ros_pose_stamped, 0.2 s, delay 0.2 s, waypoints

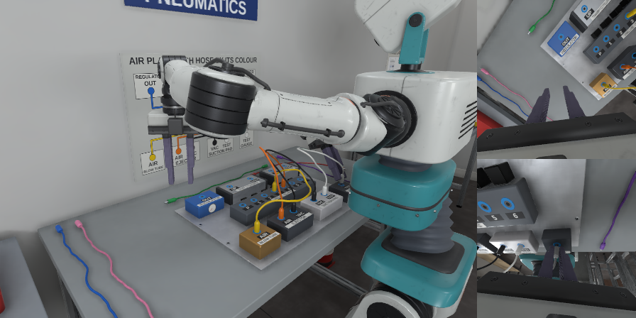R 262 -119 68, -59 17 -79, -29 -96 1, 13. L 419 421 171, 0 0 -100, -65 -76 0, 36. Base. Camera -167 799 462, 67 -66 -33, -70 -71 1
right_pose: {position: {x: 0.2618, y: -0.1188, z: 0.0684}, orientation: {x: -0.935, y: 0.140, z: 0.323, w: 0.044}}
right_gripper: {position: 0.0126}
left_pose: {position: {x: 0.4186, y: 0.4211, z: 0.1707}, orientation: {x: 0.937, y: -0.350, z: 0.001, w: 0.000}}
left_gripper: {position: 0.0356}
base: {forward: 0.0000, left: 0.0000, turn_left: 0.000}

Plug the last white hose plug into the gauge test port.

right_pose: {position: {x: 0.2618, y: -0.1188, z: 0.0657}, orientation: {x: -0.937, y: 0.140, z: 0.317, w: 0.042}}
right_gripper: {position: 0.0000}
left_pose: {position: {x: 0.4191, y: 0.4211, z: 0.1710}, orientation: {x: 0.937, y: -0.350, z: -0.003, w: 0.002}}
base: {forward: -0.0007, left: 0.0000, turn_left: 0.000}
